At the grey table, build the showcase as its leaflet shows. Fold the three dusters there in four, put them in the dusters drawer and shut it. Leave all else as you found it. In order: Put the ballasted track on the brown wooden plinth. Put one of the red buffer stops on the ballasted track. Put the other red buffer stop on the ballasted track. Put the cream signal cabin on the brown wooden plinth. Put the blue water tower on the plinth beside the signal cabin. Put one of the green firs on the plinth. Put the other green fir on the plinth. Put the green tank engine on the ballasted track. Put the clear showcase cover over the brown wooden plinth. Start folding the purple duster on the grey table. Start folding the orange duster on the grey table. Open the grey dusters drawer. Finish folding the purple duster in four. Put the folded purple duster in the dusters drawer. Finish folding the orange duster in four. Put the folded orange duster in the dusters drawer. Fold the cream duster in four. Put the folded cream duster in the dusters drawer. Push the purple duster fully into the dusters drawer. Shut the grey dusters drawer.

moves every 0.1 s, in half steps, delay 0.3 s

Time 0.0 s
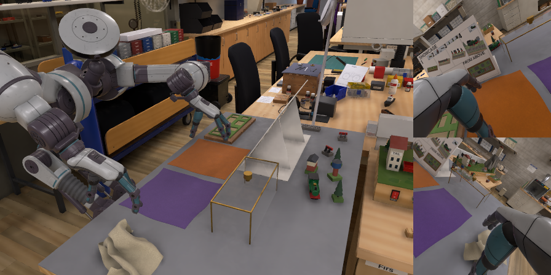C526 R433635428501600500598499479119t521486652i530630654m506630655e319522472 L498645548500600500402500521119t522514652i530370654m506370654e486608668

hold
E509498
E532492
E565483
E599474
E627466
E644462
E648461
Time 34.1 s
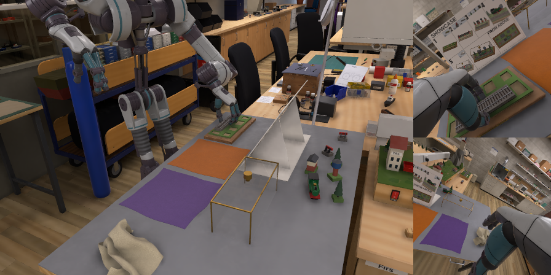C526 R411565482500600499576499435119t521486652i530630654m506630655e347444577 L519656614499600500413499550035t521472653i530416654m506417655e524627736

Lt500502500m500497500
Lm500498500
Lt500501500
hold
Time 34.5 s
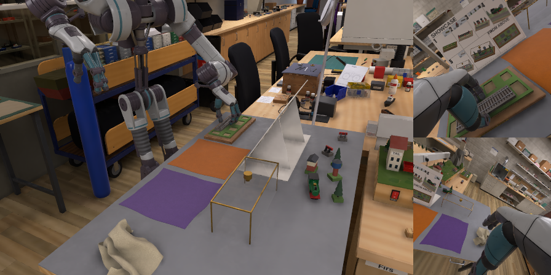C526 R412565482500600499576499435119t521486652i530630654m506630655e347444577 L519656614499600500413499550040t521474653i530414654m506413654e524627736

Lt500502500i500498500m500498500
Li500496500m500494500
L500496500m500495500
L500492500t500503500i500495500m500494500
L500486500t500502500m500498500
L500480500t500503500i500496501m500497500
L500472500
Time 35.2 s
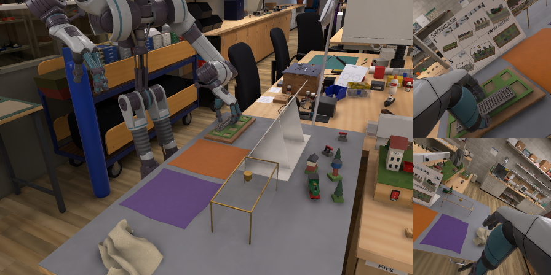C526 R412565482500600499576499435119t521486652i530630654m506630655e347444577 L519655614499600500413499550046t521475653i530410654m506408654e524626736

L500466500
L500466500
L500472500
L499482498
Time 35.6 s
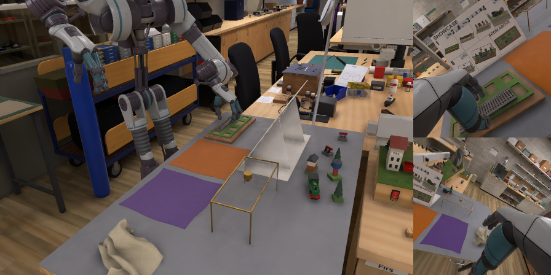C526 R412565482500600499576499435119t521486652i530630654m506630655e347444577 L519651614499600500413499550053t521478653i530405655m506405655e525626735

hold
hold
hold
Lt500502500i499498500m500501500
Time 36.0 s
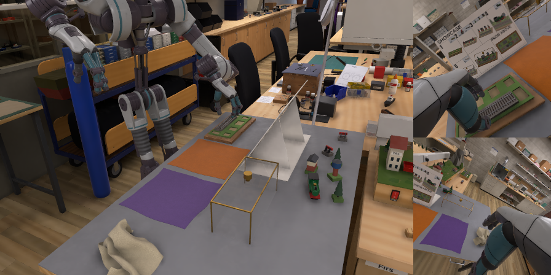C526 R412565482500600499576499435119t521486652i530630654m506630655e347444577 L518645613499600500413499550053t521479653i530405655m506405655e526625733

Lt501509501i498489501m500511496
Lt500520502i495477501m501531475
Lt500527500i493475499m502538451
Lt501522499i494478497m502525452
Lt500516497i496487497m501509467
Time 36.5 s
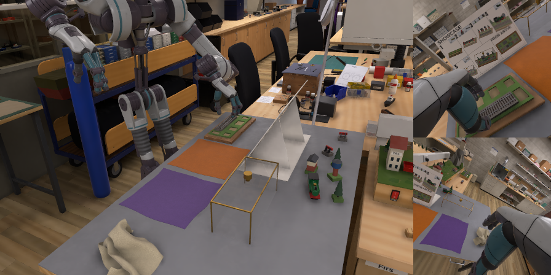C526 R412565482500600499576499435119t521486652i530630654m506630655e347444577 L518646613499600500413499550058t521484654i529398656m506412652e526625733

Lt500508498
Lm500501493
hold
B503502495
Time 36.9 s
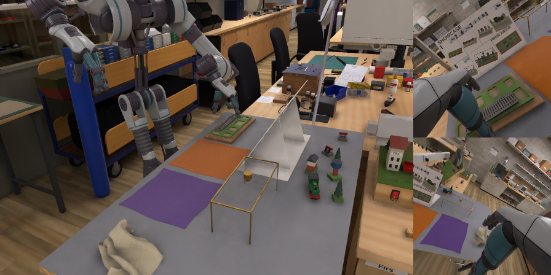C526 R412565482500600499576499435119t521486652i530630654m506630655e347444577 L518646613499600500413499550083t521511653i522371653m508445598e526625733

B513509482
B526517465
B537523450
B542526444
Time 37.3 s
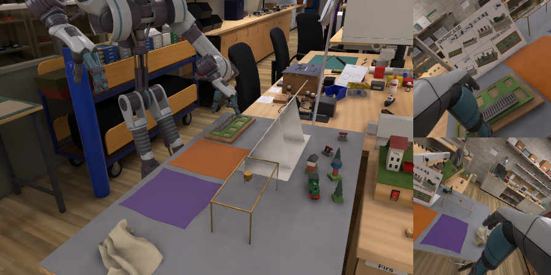C526 R409565482501600499574499433119t521486652i530630654m506630655e347444578 L518645611500600500414500551084t521514652i521372653m508445593e528625731

B540525447
B531519459
B517510476
hold
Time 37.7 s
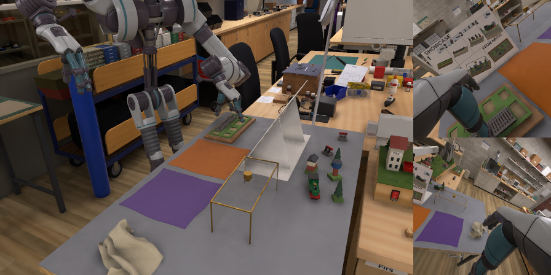C526 R399565481500600499565499424119t521486652i530630654m506630655e349444585 L525646595499600500421499562084t521514652i521372653m508445593e551625710

hold
hold
hold
L507504499
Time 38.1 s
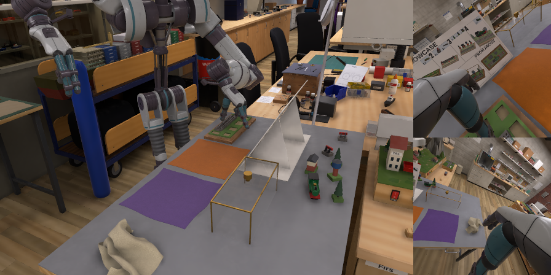C526 R394566480500600500560500420119t521486652i530630654m506630655e350444587 L526646587499600501425499566084t521514652i521372653m508445593e557625703

hold
hold
hold
hold
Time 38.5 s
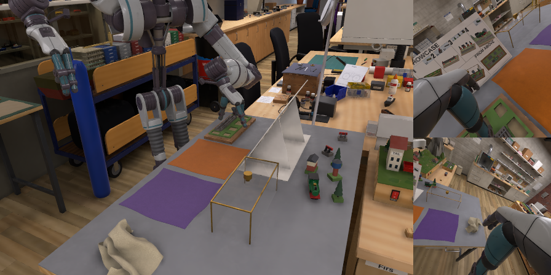C526 R394565481500600499561499420119t521486652i530630654m506630655e350444587 L526646588499600500425499566084t521514652i521372653m508445593e557625703

hold
L512498514498498501500t500498500i500501500
L522494528497498503500t500497501i500503501m500500499
L536488548494496505500t500491502i500509502m501500497
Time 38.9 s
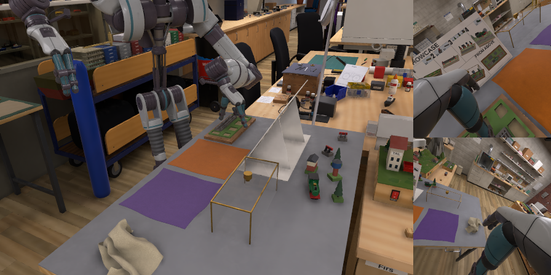C526 R393565481500600499561499420119t521486652i530630654m506630655e350444587 L525645588500600500425499566084t521514652i521372653m508445593e557625703

L543484561491496505500t500495501i500501500m501500500
L549484571491494505500t500496501i500501500e533470599
L553482576492494507500t500495501i500503501m500500499e534460606
L557482578492494507500t500498500i500502500m499500500e532452613
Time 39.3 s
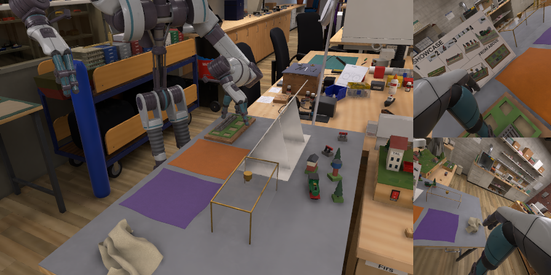C526 R394565480500600499561499420119t521486652i530630654m506630655e350444587 L532643596497600497424500565073t521506654i522380655m509445591e560623715

L557482578491492508500t500498499i500503499e527446617
L554484578491492508500t500499499e526436618
L556482576491494508500t500498499i500502499m500500501
L560484569490494506500t500495500i500505500
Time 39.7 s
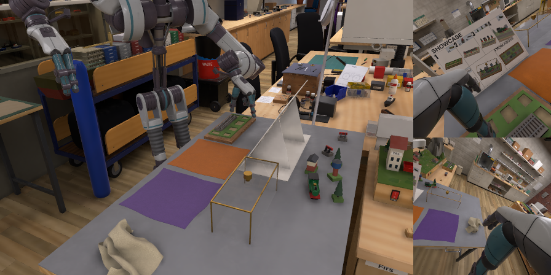C526 R394565481500600499561499420119t521486652i530630654m506630655e350444587 L542640611492599490421500561069t522503654i522382655m508446592e567614738

L566490564490492506500t500495500i500506500
L575496549487490509500t500494500i500506500
L584498536484488509500t500495500i500505500e516402582
L590502528482486510500t500495500i500504500
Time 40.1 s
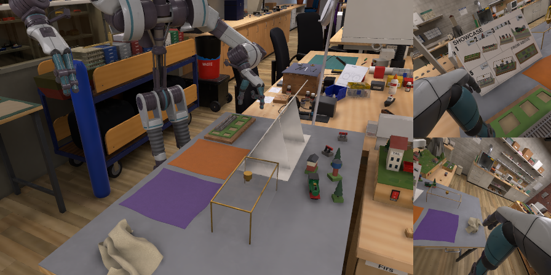C526 R394565481500600499561499420119t521486652i530630654m506630655e350444587 L554637626488598482418500557062t522499653i522387654m508446593e571597761

L593504522481486511500t500497500i500504500
L594506514481488511500t500493500i500508500m500500498
L593506504484488509500t500498500i500503500m501500500
L589506486487490506500i500502500
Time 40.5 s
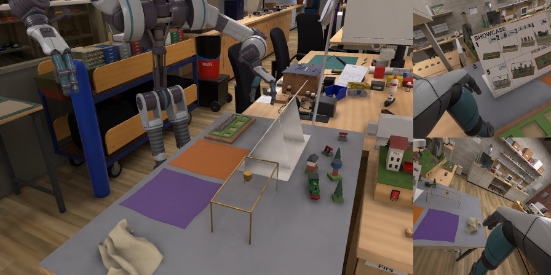C526 R394565481500600499561499420119t521486652i530630654m506630655e350444587 L572637631483594470413500549054t522493653i522392654m508446593e573578776

L584508472490492504500t500496500i500504500m500500499
L583510462491494502500t500499500i499500500m499500500
L582508458491494502500i500501500
L584508456491494502500t500498500i500499500m500500501e506540458
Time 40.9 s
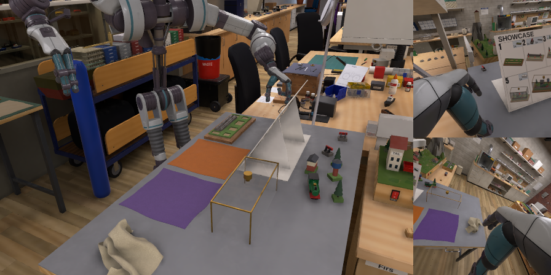C526 R393565481500600499561499420119t521486652i530630654m506630655e350444587 L588637630480590460410500544049t522491653i522397654m509446593e574575778

L582508458493494501500i500501500
L582508458494494502500i500502500
L581508456493494504500t500494500i500507500m500500498
L580510452493496501500t500498500i500501500m500500501
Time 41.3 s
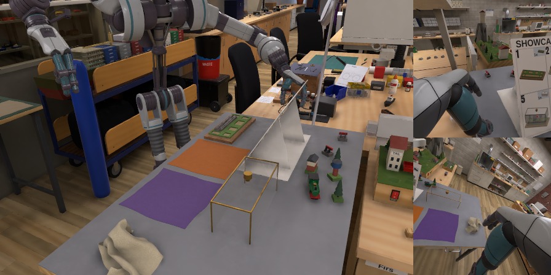C526 R394565481500600499561499420119t521486652i530630654m506630655e350444587 L606639621480587455409500541046t522488653i522398654m508446593e575583770

L577512449493496501500t500496500i500503500m500500499
L573512444t499500500i500498500m500500501
L569514440497496500500t500499500i500499500
L568514438497496500500i500499500
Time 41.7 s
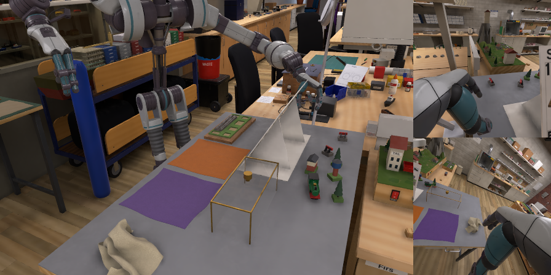C526 R394565481500600499561499420119t521486652i530630654m506630655e350444587 L622641612479584450408500538040t522484653i521402654m508446592e576591758

L567516437497498500500t500499500i500501500e510524417
L563518435497498500500t500497500i500504500m500500499e509520413
L556522433t500499500i500501500m500500501e505520411
L543528431499498498500t500497500i500502500m500501500e500522412
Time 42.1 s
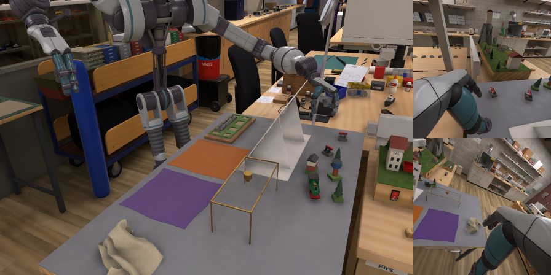C526 R394565481500600499561499420119t521486652i530630654m506630655e350444587 L637644599479583448407499536039t522483653i521401654m508446593e578597742

L530532434t499500500i500499500m500500501e497520418
L518528445
L511520458t500501500
L506512479
